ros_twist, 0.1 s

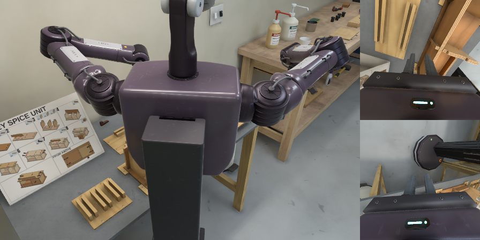R 454 -385 172, -38 22 -90, -78 45 44, 20. L 383 204 181, 0 0 -100, -39 -92 0, 24. Base. Camera -586 -77 901, 79 11 -60, 12 -99 -1

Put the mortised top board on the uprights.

right_twist: {linear: {x: 0.040, y: 0.080, z: -0.048}, angular: {x: 0.42, y: 0.49, z: -0.98}}
right_gripper: {position: 0.020}
left_twist: {linear: {x: 0.106, y: 0.185, z: 0.040}, angular: {x: -0.02, y: 0.01, z: 1.06}}
left_gripper: {position: 0.024}
cmd_vel: {linear: {x: 0.000, y: 0.000}, angular: {z: 0.00}}
